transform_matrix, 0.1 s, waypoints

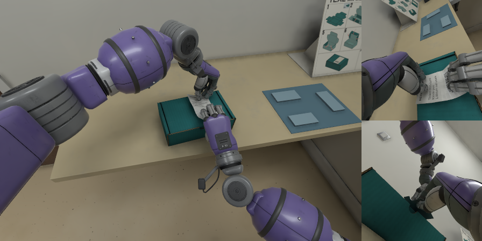R 516 -96 852, 94 6 -32, 30 22 93, 0, tips 15 40 124, 21 51 125, 4 49 124, -13 47 121. L 596 -98 846, -5 9 -99, -51 85 10, 12, tips 15 -34 124, 21 -61 125, 4 -60 125, -12 -61 122. Base. Head -3 52. Camera 179 -4 1245, 62 -3 -78, -5 -100 0
right matrix: -0.128 0.302 0.945 0.516 0.973 0.223 0.061 -0.096 -0.193 0.927 -0.322 0.852; gripper: 0.000; thumb: 0.015 0.040 0.124; index: 0.021 0.051 0.125; middle: 0.004 0.049 0.124; ring: -0.013 0.047 0.121
left matrix: -0.857 -0.513 -0.054 0.596 -0.516 0.852 0.089 -0.098 0.001 0.104 -0.995 0.846; gripper: 0.012; thumb: 0.015 -0.034 0.124; index: 0.021 -0.061 0.125; middle: 0.004 -0.060 0.125; ring: -0.012 -0.061 0.122
base: 0.000 0.000 0.000
head: -0.051 0.899

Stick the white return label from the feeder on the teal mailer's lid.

right thumb: 0.016 0.045 0.123; index: 0.020 0.047 0.125; middle: 0.005 0.047 0.123
left matrix: -0.856 -0.514 -0.055 0.596 -0.517 0.851 0.093 -0.098 -0.001 0.108 -0.994 0.839; thumb: 0.014 -0.034 0.124; index: 0.021 -0.060 0.125; middle: 0.004 -0.061 0.125
head: -0.055 0.898
